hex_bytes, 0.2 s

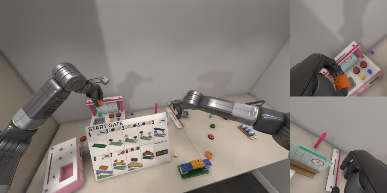R 198 493 471, 0 100 0, -5 0 100, 26, tips 17 18 107, 16 75 108, 6 43 74, -10 40 66, -21 39 59. L -241 347 412, -1 100 0, 10 0 -100, 28, tips 15 -25 124, 24 -68 125, 6 -68 125, -10 -42 59, -21 -41 53. Base. Camera 1484, 0 60 80, 100 0 0

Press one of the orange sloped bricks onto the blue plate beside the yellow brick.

7FB800801800800800B8E80080080080080080080080080080080080080080080084D8197D4800800800DC4800800800800800800800800800800800800800800800800800800
